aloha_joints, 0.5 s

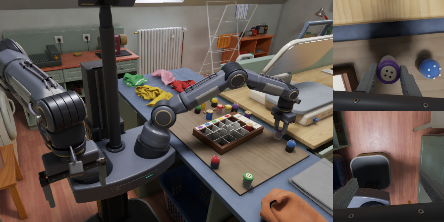R joints 6 1 17 97 -20 86 13, 371 -246 1136, 0 0 -100, 0 -100 0, 110. L joints 52 40 -24 51 7 65 10, 305 763 934, 3 14 -99, 98 -20 0, 39. Torso joints 514. Base. Camera 813 -304 1598, -71 49 -50, 55 84 4
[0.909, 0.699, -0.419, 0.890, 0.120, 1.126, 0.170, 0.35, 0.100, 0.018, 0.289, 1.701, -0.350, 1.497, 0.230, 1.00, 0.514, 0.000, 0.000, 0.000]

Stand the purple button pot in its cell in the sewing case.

[0.739, 0.348, -0.481, 1.347, -0.008, 1.022, 0.214, 0.30, 0.099, 0.018, 0.289, 1.700, -0.350, 1.497, 0.231, 1.00, 0.514, 0.000, 0.000, 0.000]
